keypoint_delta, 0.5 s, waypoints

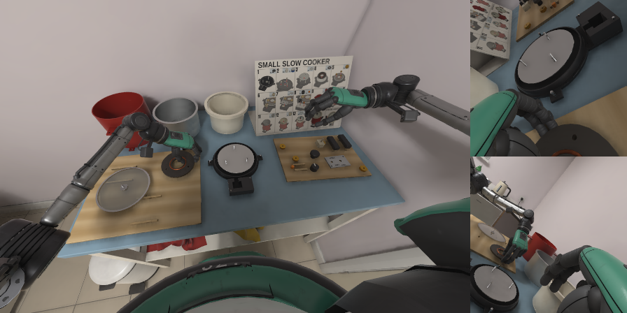R 255 318 401, -59 81 3, -81 -59 5, 36, tips 15 21 124, 24 72 125, 6 72 125, -10 40 66, -21 39 60. L -173 486 367, 0 100 -1, -95 0 -32, 31, tips 15 -23 124, 24 -69 126, 6 -69 125, -9 -40 59, -21 -39 54. Base. Head -9 48. Camera 513, 1 79 62, 100 -1 0

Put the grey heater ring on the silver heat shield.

R500500500503503499496498500t500500500i500500500m500500500r500500500l500500500 L500486500514499505486499496t504469489i498517496m499515495r500499498l500499498 B500500500
